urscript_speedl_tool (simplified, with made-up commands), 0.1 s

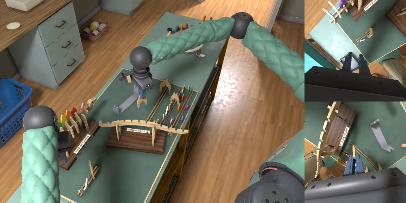R -45 865 837, -1 100 0, -51 0 86, 6. L -306 793 466, 0 100 0, 97 0 26, 20. Camera 1069, 0 73 68, 100 0 0

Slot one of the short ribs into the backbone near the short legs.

right: speedl(in_tool([0.104, -0.037, -0.062, 0.02, -0.05, -0.79]), a=5)
right: rq_move(255)
left: speedl(in_tool([0.000, 0.000, 0.000, 0.00, 0.00, 0.00]), a=5)
left: rq_move(208)
